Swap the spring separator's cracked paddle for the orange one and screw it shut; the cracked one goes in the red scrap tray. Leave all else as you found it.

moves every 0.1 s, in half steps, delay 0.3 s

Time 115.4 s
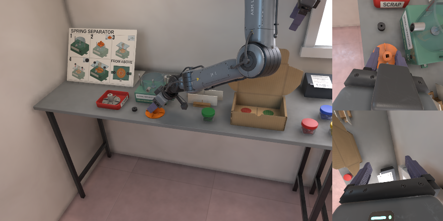C535 R628596532478594526534483593094e696591463 L474671498444574537555500584046e561584423

hold
hold
hold
hold
L501496498
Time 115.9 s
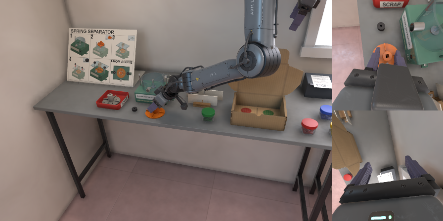C535 R628596532478594526534483593094e696591463 L474671498444574537555500583035e561584423

L501474492
L502448486500498500490
L499422487
L501402492
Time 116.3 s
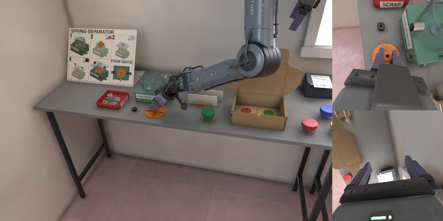C535 R628596532478594526534483592094e696591463 L474671498444574537555500583025e561584423

L500392496
L498396506e500482470
L497416533
L496440566
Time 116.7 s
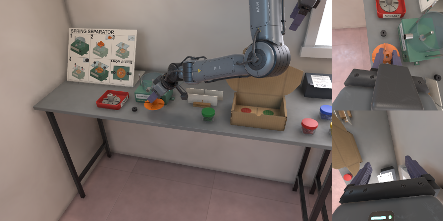C535 R628596532478594526534483593094e696591463 L474657495444574536555500584025e565580415

L495468593500498500500
L494490606
L496498607
L495502598
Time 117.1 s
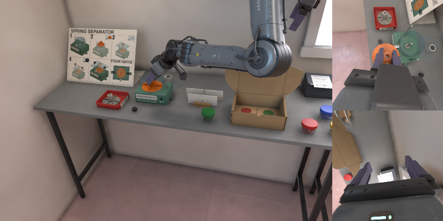C535 R628596532478594526534483593094e696591463 L474637500444574537555500584025e563580414

L496516576
L498528551
L501532524
L501528507e493500506
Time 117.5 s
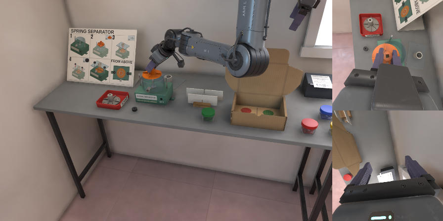C535 R628596533478594526534482592094e696591464 L472634525444574536554500584025e554587430

L501516498
hold
hold
hold
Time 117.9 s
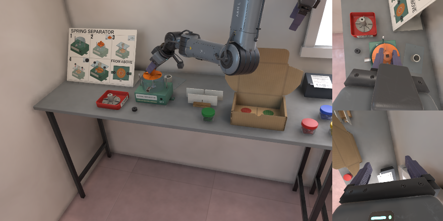C535 R628596533478594526534482592094e696591464 L472641532443574536554500584025e550589436

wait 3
L500502500
L500506500
L499510502500502500500
L499512502
L498510499
